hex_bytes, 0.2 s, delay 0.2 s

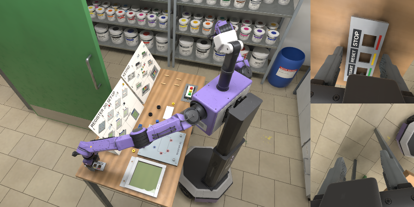R 472 1188 1545, 0 100 0, 40 0 -92, 62. L -435 1300 573, 1 100 0, -26 0 -97, 67. Base. Camera 1321, -3 78 63, 100 4 0

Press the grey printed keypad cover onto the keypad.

8008008008008008005718038008067FD80780188B800800800
